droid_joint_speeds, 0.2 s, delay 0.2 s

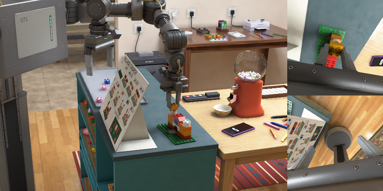R joints 141 -1 -130 108 -36 38 -161, 456 -38 363, 0 0 -100, 0 -100 0, 110. L joints 93 40 -114 87 -68 3 99, 552 356 109, 0 0 -100, 61 79 0, 30. Torso joints 773. Base. Camera 1295 -1184 803, -47 81 -36, 86 51 2

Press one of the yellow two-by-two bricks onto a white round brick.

[-0.01, -0.01, -0.01, -0.02, 0.00, 0.01, -0.01, 0.00, -0.07, -0.02, -0.01, -0.07, 0.05, -0.02, -0.04, 1.00, 0.000, 0.000, 0.000, 0.00]
